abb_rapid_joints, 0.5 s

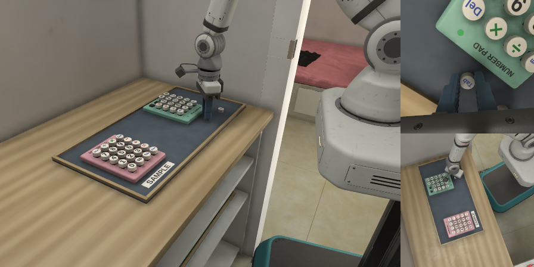R joints 14 44 119 2 17 133, 491 -101 27, -1 0 -100, 52 -86 0, 19. Torso joints 540. Base. Camera 278 765 482, 22 -83 -51, -96 -28 4
MoveAbsJ [14.5,44.0,119.5,1.5,17.1,133.0], vmax, fine, tool0;
g_MoveTo 18.9;
Set_torso [540.0];
Set_base [0.0,0.0,0.0];

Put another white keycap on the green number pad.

MoveAbsJ [13.5,40.7,109.0,1.0,31.1,134.0], vmax, fine, tool0;
g_MoveTo 0.0;
